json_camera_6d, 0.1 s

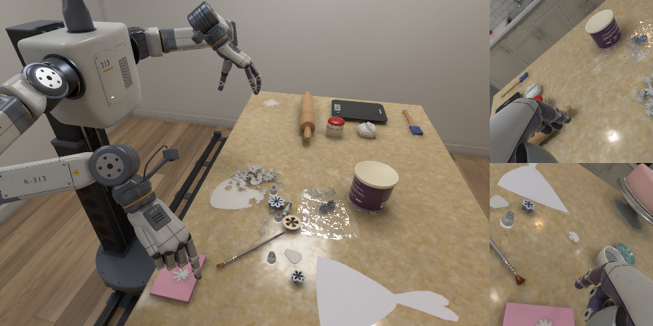R -135 190 569, 0 80 60, 77 38 -51, 70, tips 16 -11 123, 15 105 124, 6 44 75, -9 40 66, -21 39 60. L -21 -237 904, 0 80 60, -97 -14 19, 96, tips 15 12 123, 21 -106 124, 4 -106 125, -13 -107 122, -28 -104 102. Base. Camera 563, 0 -80 -60
{"right": {"position": [-0.135, 0.190, 0.569], "rotation": [0.635, -0.462, 0.619, 0.773, 0.379, -0.509], "gripper": 0.070, "thumb": [0.016, -0.011, 0.123], "index": [0.015, 0.105, 0.124], "middle": [0.006, 0.044, 0.075], "ring": [-0.009, 0.040, 0.066], "little": [-0.021, 0.039, 0.060]}, "left": {"position": [-0.021, -0.237, 0.904], "rotation": [-0.233, 0.582, -0.780, -0.973, -0.136, 0.189], "gripper": 0.096, "thumb": [0.015, 0.012, 0.123], "index": [0.021, -0.106, 0.124], "middle": [0.004, -0.106, 0.125], "ring": [-0.013, -0.107, 0.122], "little": [-0.028, -0.104, 0.102]}, "base": [0.000, 0.000, 0.000]}

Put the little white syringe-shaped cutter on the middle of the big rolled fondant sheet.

{"right": {"position": [-0.135, 0.190, 0.569], "rotation": [0.635, -0.463, 0.619, 0.773, 0.379, -0.509], "gripper": 0.072, "thumb": [0.015, -0.012, 0.123], "index": [0.015, 0.105, 0.123], "middle": [0.006, 0.044, 0.074], "ring": [-0.010, 0.040, 0.066], "little": [-0.021, 0.039, 0.060]}, "left": {"position": [-0.021, -0.237, 0.904], "rotation": [-0.232, 0.582, -0.780, -0.973, -0.136, 0.189], "gripper": 0.096, "thumb": [0.015, 0.012, 0.123], "index": [0.021, -0.106, 0.124], "middle": [0.004, -0.106, 0.125], "ring": [-0.013, -0.107, 0.122], "little": [-0.028, -0.104, 0.102]}, "base": [0.000, 0.000, 0.000]}
